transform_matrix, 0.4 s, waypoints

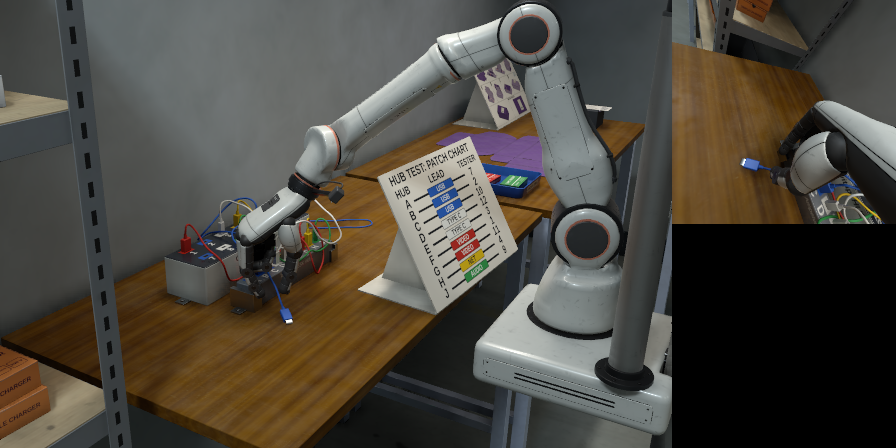R 584 229 935, -5 -4 -100, 71 70 -6, 12, tips 21 43 177, 22 90 179, 9 62 105, -14 58 93, -30 55 84. Base. Camera -199 1270 1560, 49 -80 -36, -85 -52 1
matrix: -0.705 0.707 -0.045 0.584 0.709 0.705 -0.036 0.229 0.006 -0.057 -0.998 0.935; gripper: 0.012; thumb: 0.021 0.043 0.177; index: 0.022 0.090 0.179; middle: 0.009 0.062 0.105; ring: -0.014 0.058 0.093; little: -0.030 0.055 0.084
base: 0.000 0.000 0.000

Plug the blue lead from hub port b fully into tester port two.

matrix: -0.634 0.773 -0.018 0.560 0.773 0.634 -0.008 0.245 0.005 -0.018 -1.000 0.914; index: 0.022 0.090 0.178; little: -0.030 0.056 0.084
